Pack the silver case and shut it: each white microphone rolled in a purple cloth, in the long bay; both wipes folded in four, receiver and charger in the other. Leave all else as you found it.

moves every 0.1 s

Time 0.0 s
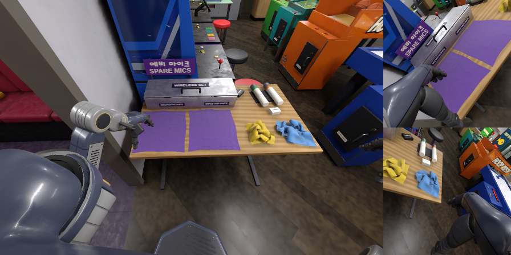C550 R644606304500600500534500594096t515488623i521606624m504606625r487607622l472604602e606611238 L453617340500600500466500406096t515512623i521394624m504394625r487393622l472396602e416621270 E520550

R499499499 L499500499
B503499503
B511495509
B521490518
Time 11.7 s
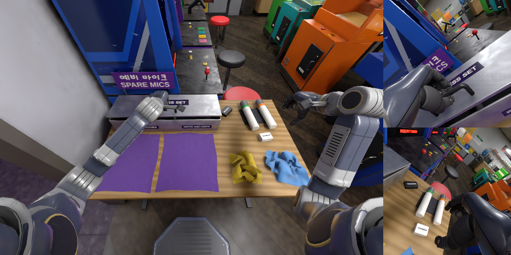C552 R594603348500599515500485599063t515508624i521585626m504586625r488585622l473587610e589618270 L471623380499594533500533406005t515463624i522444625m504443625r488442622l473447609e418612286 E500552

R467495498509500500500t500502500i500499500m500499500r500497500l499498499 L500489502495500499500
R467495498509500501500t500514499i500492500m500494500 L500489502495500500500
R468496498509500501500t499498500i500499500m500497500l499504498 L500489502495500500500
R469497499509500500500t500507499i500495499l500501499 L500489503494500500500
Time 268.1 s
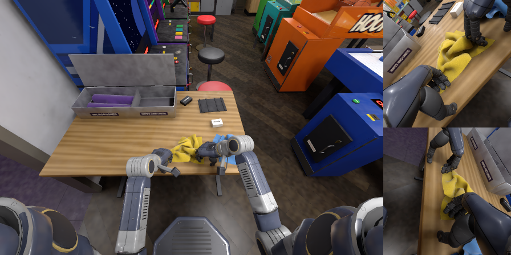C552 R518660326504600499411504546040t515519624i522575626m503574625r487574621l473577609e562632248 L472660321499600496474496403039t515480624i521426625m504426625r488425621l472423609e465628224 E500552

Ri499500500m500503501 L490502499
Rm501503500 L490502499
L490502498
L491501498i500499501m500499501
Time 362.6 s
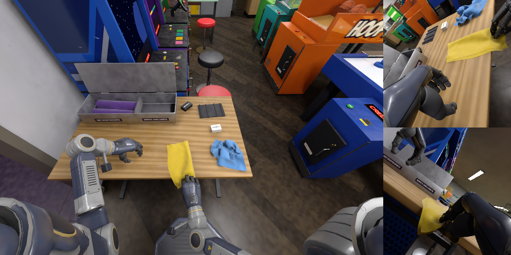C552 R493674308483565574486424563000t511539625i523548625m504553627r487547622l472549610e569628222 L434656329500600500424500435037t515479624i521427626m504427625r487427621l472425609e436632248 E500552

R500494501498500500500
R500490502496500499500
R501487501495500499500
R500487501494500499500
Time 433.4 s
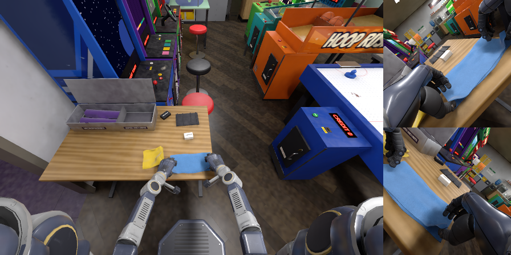C552 R526701341490596527466471590027t515525625i521567625m504568625r487567622l473568609e547632232 L475701334509595529472531409027t515474624i521432625m504432625r487432621l473431609e452630225 E500552

R499500498493501497500t500501500 L500500498493499502500
R500499497494501497500 L499500498493499502500
R500499496494501498500 L500500497494499502500
R500500495494501498500 L500500497494499502500
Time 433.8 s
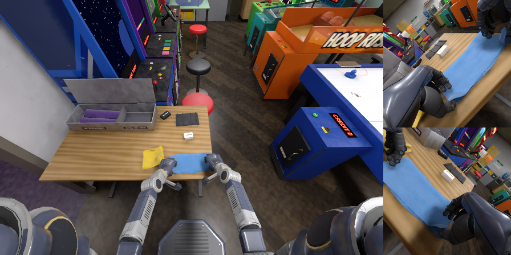C552 R526701339494598517466482592026t515526625i521568625m504567625r487568622l473570609e547632233 L475701333506598520473520406026t515474624i521433625m504433625r487432621l473431609e455630226 E500552

R500501494495500498500 L501500495494499502500
R500501492495500498500 L500500494495499502500
R500500491495500498500 L500501492495500501500
R499500490495500498500 L500501491494500501500
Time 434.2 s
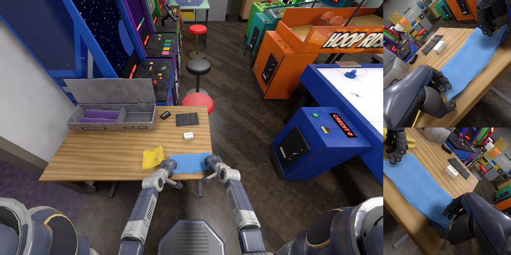C552 R526701336497599510466490593026t515526625i521568625m504567625r487568622l473570609e547632233 L475702330504599511473512404026t515474624i521433625m504433625r487432621l473431609e457630226 E500552

R499501489496500498500 L500501491494499502500
R500501489496500499500 L500500491495499502500
R500501491496500499500 L500500492496500501500
R500500493 L501501494497500501500
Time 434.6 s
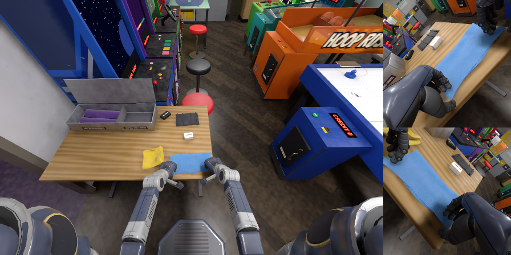C552 R526702332499600504466496594026t515526625i521568625m504567625r487568622l473570609e545631232 L475702326501600504474504404026t515474624i521433625m504433625r487432621l473431609e458630226 E500552

R500500495499500499500 L501500496
hold
hold
hold
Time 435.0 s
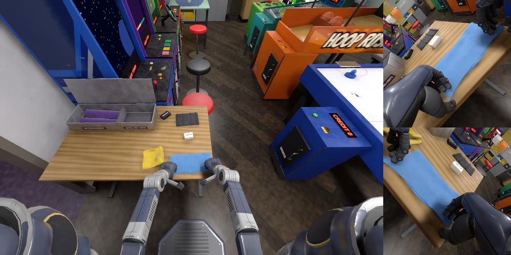C552 R526702331499600503466497594026t515526625i521568625m504567625r487568622l473570609e544631231 L475702326501600503474503404026t515474624i521433625m504433625r487432621l473431609e458630225 E500552

R500494499499497500500t500493500i500507500m500507500r500508500l500507500 L499497499t500505500i500495500m500495500r500496500l500495500
R500488499498494500500t500488500i500512500m500512500r500511500l500512500 L499493498
R500485500498490499500i500510500r500510500 L500489497t500504500
R500485500498487499500 L499486497i500499500
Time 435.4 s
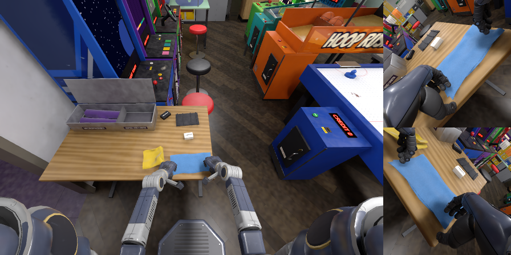C552 R526697331500600501455500589048t515516625i521579625m504578625r487578622l473581609e546631232 L475699325501600503474503404035t515478624i521428625m504428625r487428621l473426609e459629224 E500552

R499490501498486499500 L499487497
R499497501499486499500 L498488497
R499499503500486499500 L497489497500501500500
R499499504499486500500 L497490497500503500500
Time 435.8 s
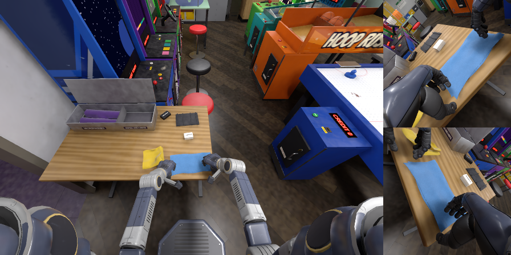C552 R526696332502600499437502578050t515515625i521579625m504579625r487579622l473582609e552632237 L474694324501600503473504404036t515478624i521428625m504428625r487428621l473426609e460629222 E500552

R498499505499486500500 L497491496499504500500
R498500506500486499500 L495491497499503500500
R498499507500487499500 L494492497500503500500
R497499508499486500500 L493492496500504500500
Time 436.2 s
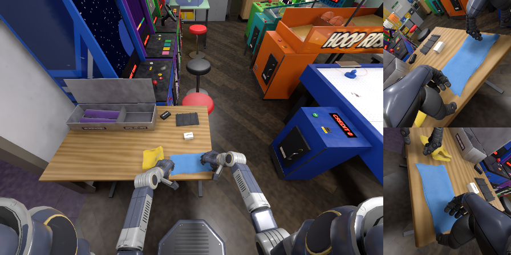C552 R525696335503600499422503563050t515515625i521579625m504579625r487579622l473582609e560633246 L472690323501600503468503405036t515478624i521428625m504428625r487428621l473426609e460628221 E500552

R497499509499486500500e525495528 L491492496499504500500
R497500509500486499500e522493528 L490492497499503500500
R498500508500487499500e517492527 L489492497500503500500
R497499508499486500500e514492528 L489493496500503500500
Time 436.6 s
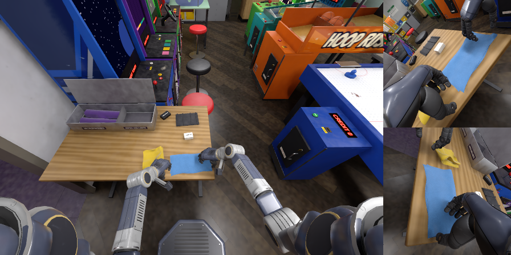C552 R524696339505600499411505545050t515515625i521579625m504579625r487579622l473582609e570630258 L467687322501600502463502407036t515478624i521428625m504428625r487428621l473426609e460628221 E500552

R497499508500486500500e511491528 L488494496499503500500
R497499508500486499500e508490527 L487494496499504500500
R497499508500486499500 L485494496500504501500
R498499507499486500500 L485494496500503501500
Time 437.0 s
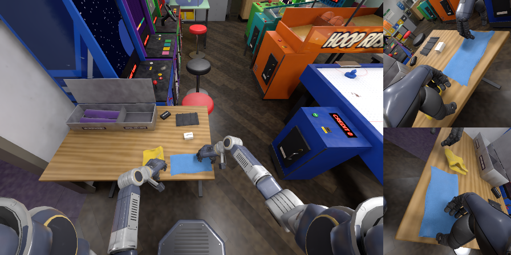C552 R523696343506600499403506524050t515515625i521579625m504579625r487579622l473582609e573626270 L461684320500600501458501409036t515478624i521428625m504428625r487428621l473426609e460628221 E500552

R498499506499487500500 L484495496499503500500
R498499505500487499500 L483496495499503500500
R498499503500486499500 L482497495500503500500
R499500502500487500500 L482497496500503500500
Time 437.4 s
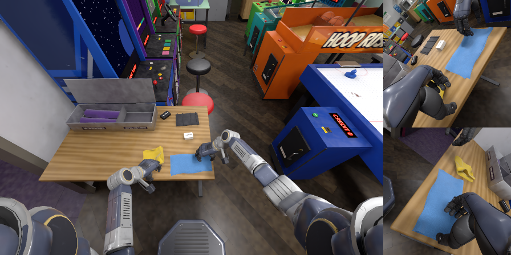C552 R522695345507600500400507504050t515515625i521579625m504579625r487579622l473582609e573621279 L454683318501600501454501411036t515478624i521428625m504428625r487428621l473426609e460629222 E500552

R500503501500491500500 L483498496499503500500
R500507499500494500500 L485498496499503500500
R500510499 L489499497
R500509499 L492500498500501500500
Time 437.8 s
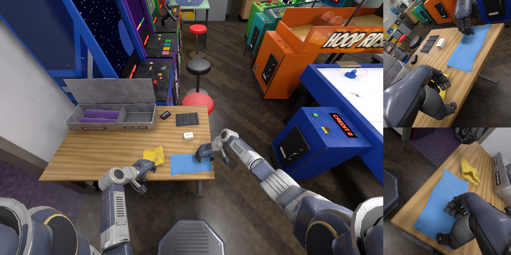C552 R522699346507600500400507496050t515515625i521579625m504579625r487579622l473582609e571619283 L448682317501600500451500413036t515478624i521428625m504428625r487428621l473426609e460629225 E500552

R500505499 L496500498
hold
R501500499
hold
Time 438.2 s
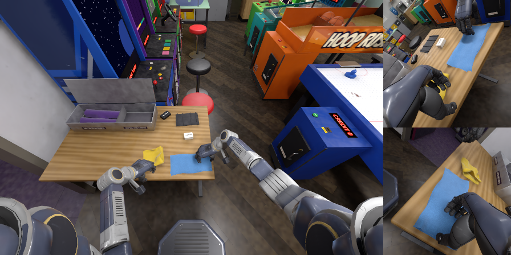C552 R522700346507600500400507496050t515515625i521579625m504579625r487579622l473582609e570619284 L448682317500600500450500413036t515478624i521428625m504428625r487428621l473426609e460629225 E500552

hold
R500502499
R500506499
R500507499
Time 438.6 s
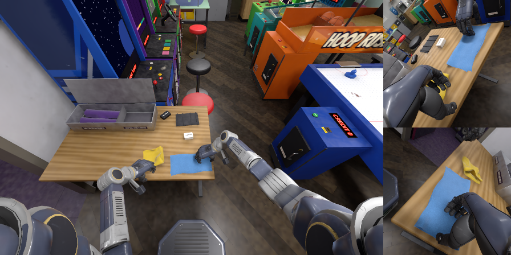C552 R522702346507600500400507496050t515515625i521579625m504579625r487579622l473582609e570619284 L448682317500600500450500413036t515478624i521428625m504428625r487428621l473426609e460629225 E500552

R499506499
R500503499
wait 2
R500500499
hold
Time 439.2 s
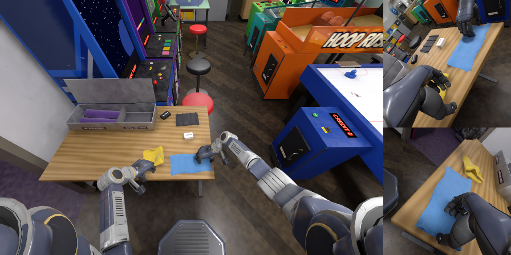C552 R522703346507600500400507496050t515515625i521579625m504579625r487579622l473582609e569619285 L448682317500600500450500413036t515478624i521428625m504428625r487428621l473426609e460630225 E500552

R502500499
R504500499
R507500499
R509500499
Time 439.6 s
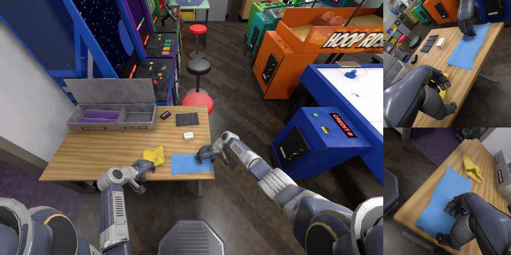C552 R524703346507600500400507496050t515515625i521580625m504579625r487579622l473582609e570619284 L448682317501600500450500413036t515478624i521428625m504428625r487428621l473426609e460630225 E500552

R510500498
R509500498i501499500
R509500499
R509500499
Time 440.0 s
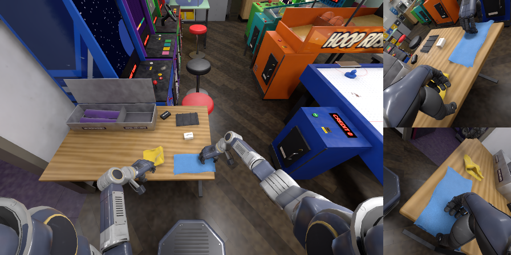C552 R528703346507600500400507496050t515514625i522580625m504579625r487579622l473582609e571619283 L448682317500600500450500413036t515478624i521428625m504428625r487428621l473426609e460630225 E500552

R509500499i500499500
R508500499
R506500499
R504500499
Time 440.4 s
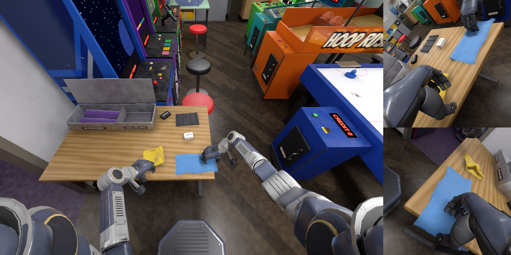C552 R531703346507600500400507496050t515514625i521580625m504579625r487579622l473582609e572620283 L448682317500600500450500413036t515478624i521428625m504428625r487428621l473426609e460630225 E500552

hold
Ri499499500
R500500499500500499500
hold
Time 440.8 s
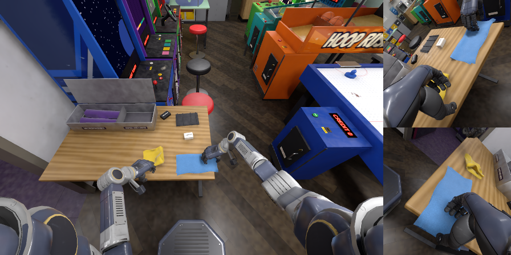C552 R531703346507600500400507496050t515514625i521580625m504579625r487579622l473582609e572620283 L448682317500600500450500413036t515478624i521428625m504428625r487428621l473426609e460630225 E500552

hold
R502500499
R504500499
R504500499i500498500
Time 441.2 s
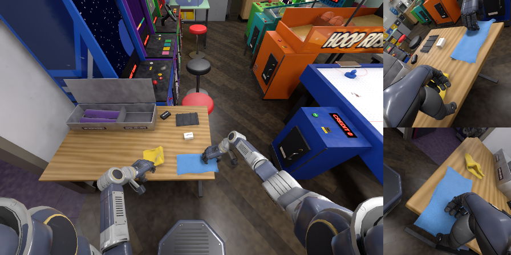C552 R532703345507600500400507496050t515514625i521580625m504579625r487579622l473582609e573620283 L448682317500600500450500413036t515478624i521428625m504428625r487428621l473426609e460630225 E500552

hold
hold
hold
Ri501499500
R500498499500500500500 L497499499500501500500
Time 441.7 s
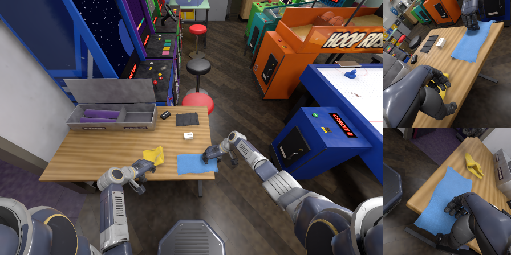C552 R533703345507600500400507496050t515514625i521579625m504579625r487579622l473582609e573620283 L448682317500600500450500413036t515478624i521428625m504428625r487428621l473426609e460630225 E500552

R500495499500500501500 L492499499
R500490499500500503500 L485498499500502500500
R500486499500500504500i500501500 L479497499
R501486499500500505500 L476497499500502500500
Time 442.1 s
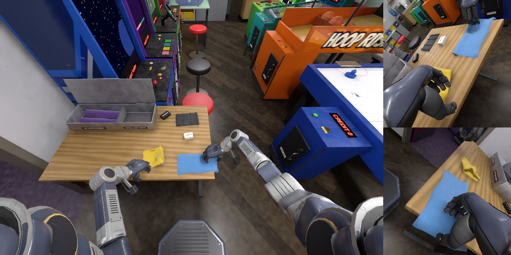C552 R533699345503600500400503496050t515514625i522578625m504579625r487579622l473582609e574620281 L440681317500600500448500415036t515478624i521428625m504428625r487428621l473426609e459630228 E500552

R502487499500500506500 L475497499500503500500
R503488499500500506500e507498499 L475497499500503500500
R506489498499500506500 L476497499500502500500
R509491498499500506500 L477498499500502500500
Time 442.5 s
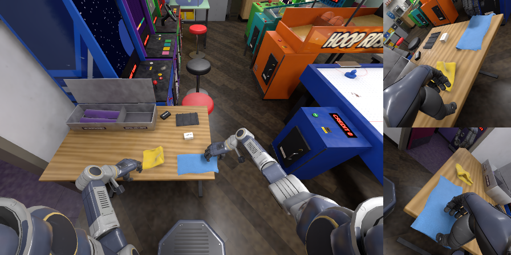C552 R534694345494600499400494496050t515514625i522579625m504579625r487579622l473582609e577620280 L429680317501600500445500417036t515478624i521428625m504428625r487428621l473426609e456632234 E500552

R510493497500500506500 L479498499500502500500
R509494497500500505500 L483498499500502500500
R507496497500500504500 L488498499
R505498498 L492499499500501501500
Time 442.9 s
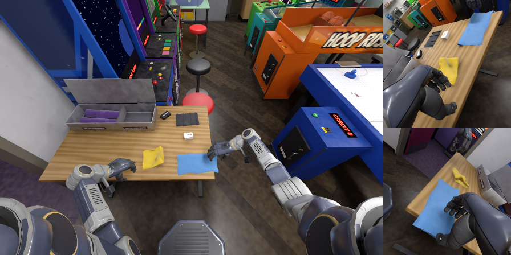C552 R538692344487599500401487497050t515514625i522579625m504579625r487579622l473582609e579620278 L423680317501600500443500418036t515478624i521428625m504428625r487428621l473426609e453633239 E500552

hold
L500499499500500500500
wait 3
R500499499
Re501504501 Le499505501
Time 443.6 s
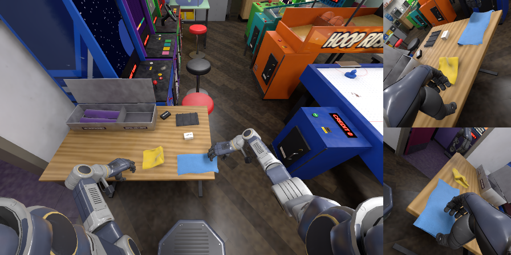C552 R538692344487599500401487496050t515514625i522579625m504579625r487579622l473582609e579620278 L422680317500600500443500418036t515478624i521428625m504428625r487428621l473426609e453632240 E500552

Re502508500 L500499499e499508501
R500499499e503510499 Le499510502
Re503511499 Le498511502
Re503513499 Le498514502
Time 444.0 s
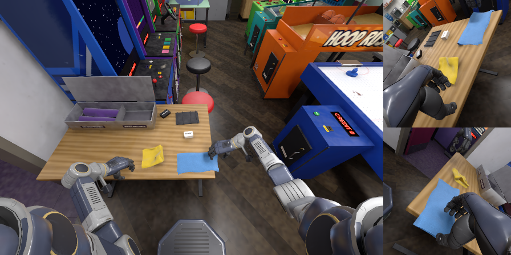C552 R538687344487599500401487496050t515514625i522579625m504579625r487579622l473582609e580619277 L422675317500600500443500418036t515478624i521428625m504428625r487428621l473426609e453632240 E500552

Re503515498 Le498515503
R500498499e503516498 Le497517503
Re504517499 Le497518504
Re504518500 L500499499e496520504
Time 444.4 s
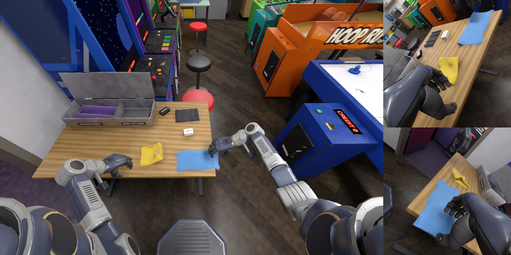C552 R538680344487599500401487497050t515514625i522579625m504579625r487579622l473582609e582619275 L422667317500600500443500418036t515478624i521428625m504428625r487428621l473426609e452632241 E500552

Re504519500 Le495521505
Re503519500 Le495521506
Re503518501 Le495520506
Re503517502 Le495520507
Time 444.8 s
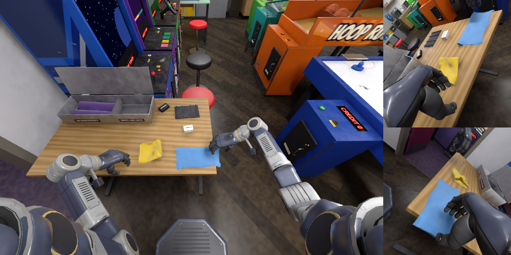C552 R538671344487599500401487496050t515514625i522579625m504579625r487579622l473582609e583619275 L422658317500600500443500418036t515478624i521428625m504428625r487428621l473426609e450632243 E500552

Re503517502 Le494520507
Re503517502 Le493520508
Re504517503 Le493520508
Re504517504 Le493520509
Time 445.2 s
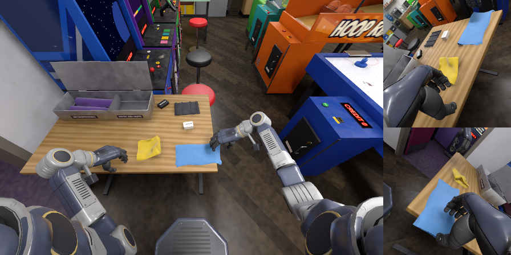C552 R538662345487599500401487496050t515514625i522579625m504579625r487579622l473582609e585618275 L422649317500600500443500418036t515478624i521428625m504428625r487428621l473426609e448632246 E500552

R500500499e503517504 Le492520509
Re503517504 Le491520510
Re504516505 Le491520511
Re504516505 L500500499e491519511
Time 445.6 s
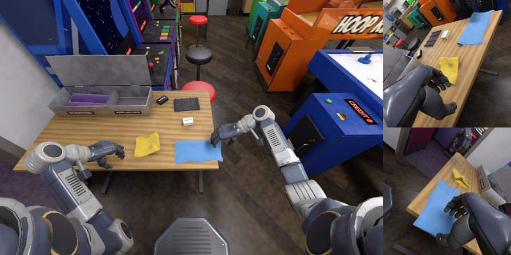C552 R538653345487599500401487496050t515514625i522579625m504579625r487579622l473582609e586616276 L422640317500600500443500418036t515478624i521428625m504428625r487428621l473426609e444631250 E500552

Re503515505 Le491518511
Re502512505 Le492515510
R500500499e502509504 Le494511507
Re501506503 L500500499e495508506
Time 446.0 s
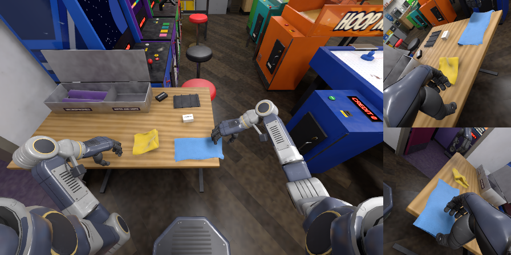C552 R538646344487599500401487496050t515514625i522579625m504579625r487579622l473582609e588616277 L422634317500600500443500418036t515478624i521428625m504428625r487428621l473426609e441631254 E500552

Le496506504
hold
hold
hold
L500501499
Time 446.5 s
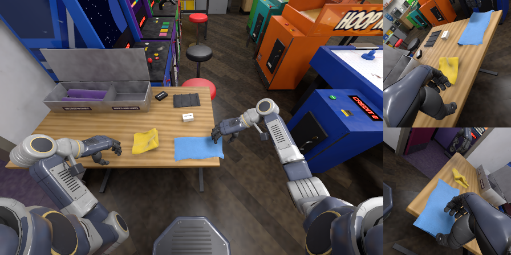C552 R538645344487599500401487496050t515514625i522579625m504579625r487579622l473582609e588616278 L422633317500600500443500418036t515478624i521428625m504428625r487428621l473426609e440632255 E500552

hold
hold
hold
R500500498
R500500497 B502500500
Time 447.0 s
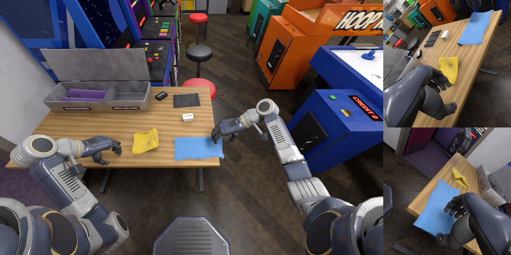C552 R538645344487599500401487496050t515514625i522579625m504579625r487579622l473582609e588616277 L422633317500600500443500418036t515478624i521428625m504428625r487428621l473426609e440632255 E500552

R500500494 B504500500
R500500493 B507500500
R500500491 B509500500
R500500489 B511500500
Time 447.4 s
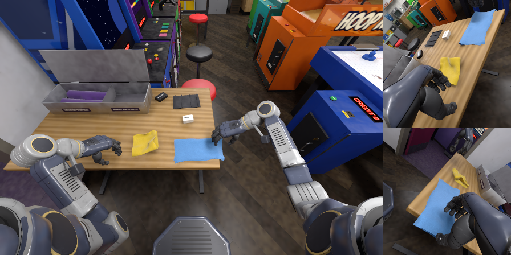C552 R538645342487599500401487496050t515514625i522579625m504579625r487579622l473582609e588617275 L422633318500600500443500418036t515478624i521428625m504428625r487428621l473426609e440632255 E500552

R500500487 B512500500
R500499485 B513500500
R500499484 B514500500
R500499484 B515500500
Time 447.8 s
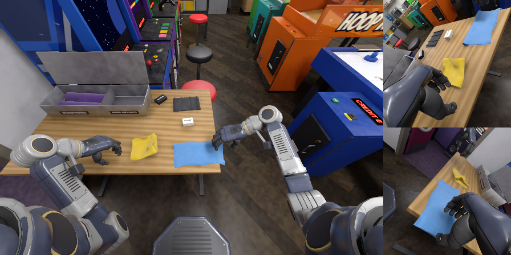C552 R538645335487599500401487496050t515514625i522579625m504579625r487579622l473582609e587620269 L422633317500600500443500418036t515478624i521428625m504428625r487428621l473426609e440632254 E500552

R500500484 B516500500
R500500484 B516499500
R500500484 B515499501
R500500484 B514500501
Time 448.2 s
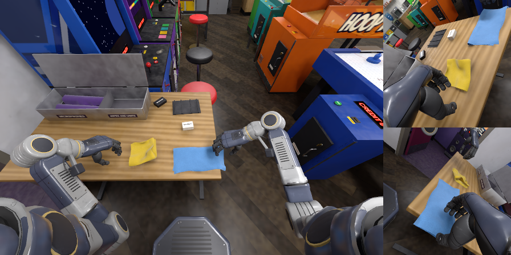C552 R538645329487599500401487496050t515514625i522579625m504579625r487579622l473582609e585623263 L422633317500600500443500418036t515478624i521428625m504428625r487428621l473426609e440632254 E500552

R500499485 B513500500
R500499487 B512500500
R500500490 B510500500
R500500492 B508500500
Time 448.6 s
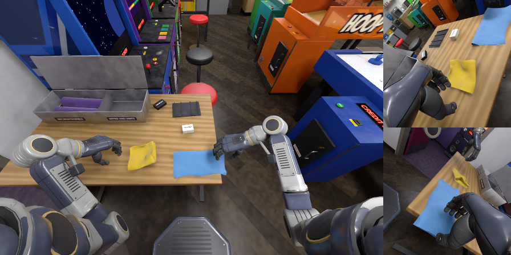C552 R538645323487599500401487497050t515514625i522579625m504579625r487579622l473582609e582626258 L422633317500600500443500418036t515478624i521428625m504428625r487428621l473426609e440632254 E500552

R500499493 B506500500
R500499494e503502499 B504500500
Re504501501
hold
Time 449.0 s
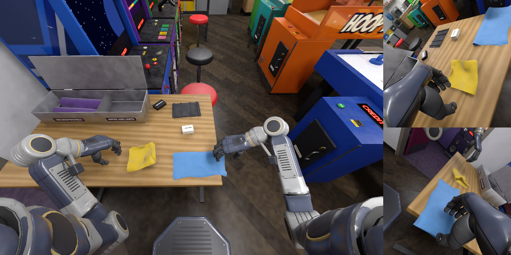C552 R538644322487599500401487496050t515514625i522579625m504579625r487579622l473582609e582626258 L422632317500600500443500418036t515478624i521428625m504428625r487428621l473426609e440631255 E500552

hold
hold
hold
R503500499500500503500t500498500i499503500m500503500r500503500l500503500
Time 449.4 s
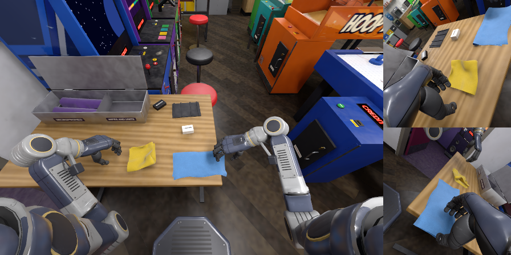C552 R538644322486599500401486496050t515514625i521579625m504579625r487579622l473582609e582626258 L422632317500600500443500418036t515478624i521428625m504428625r487428621l473426609e440631255 E500552

R505501499500500506500
R508502499500500509500t500498500i500502500
R510503499500500512500
R510505499499500513500
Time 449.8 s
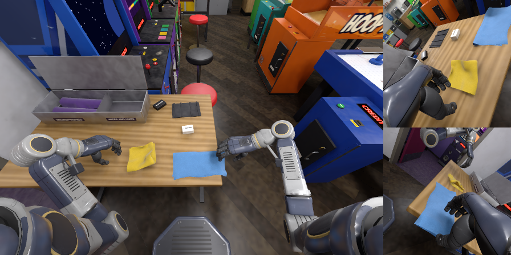C552 R541645322471596499404471497055t515512625i521582625m504582625r487582622l473584609e581627256 L422632317500600500443500418036t515478624i521428625m504428625r487428621l473426609e440631255 E500552

R508506499499500513500
R507506499500500512500
R507506499500500512500
R505507499499500513500
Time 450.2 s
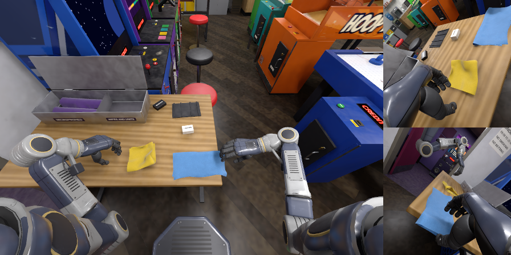C552 R543648322453588499412453497055t515512625i521582625m504582625r487582622l473584609e580628254 L422632317500600500443500418036t515478624i521428625m504428625r487428621l473426609e440631255 E500552

R504508499499500513500
R503508499500500513500
R502508498500500512500
R500509498499500512500
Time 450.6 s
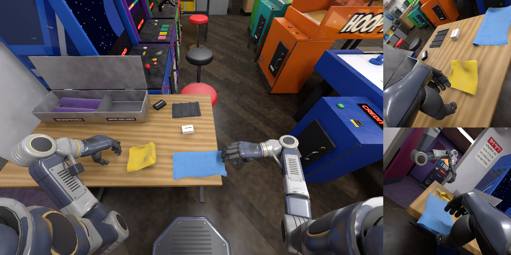C552 R544651322437578498422437497055t515512625i521582625m504582625r487582622l473584609e579628254 L422632317500600500443500418036t515478624i521428625m504428625r487428621l473426609e440631255 E500552

R499511498499500513500
R500512499500500513500
R499512499500500512500
R498511498500500511500
